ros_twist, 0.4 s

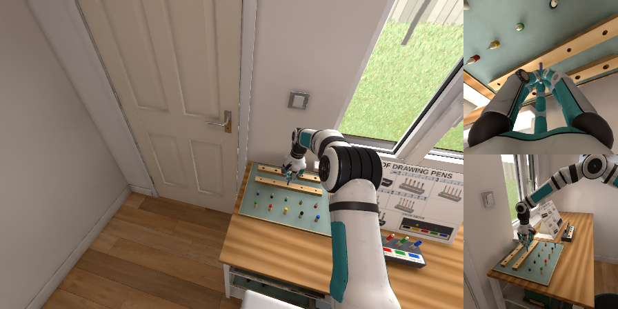R 725 113 94, 0 0 -100, 99 15 0, 4, tips 0 -8 147, 9 -2 148, 5 9 148, -7 9 147, -9 -3 148. Base. Camera 24 211 845, 70 21 -68, 28 -96 0

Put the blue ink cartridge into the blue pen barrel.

twist: {linear: {x: -0.043, y: -0.111, z: 0.158}, angular: {x: 0.00, y: 0.00, z: 0.00}}
gripper: {position: 0.000}
thumb: {thumb_x: 0.000, thumb_y: 0.000, thumb_z: 0.000}
index: {index_x: 0.000, index_y: 0.000, index_z: 0.000}
middle: {middle_x: 0.000, middle_y: 0.000, middle_z: 0.000}
ring: {ring_x: 0.000, ring_y: 0.000, ring_z: 0.000}
little: {little_x: 0.000, little_y: 0.000, little_z: 0.000}
cmd_vel: {linear: {x: 0.000, y: 0.000}, angular: {z: 0.000}}
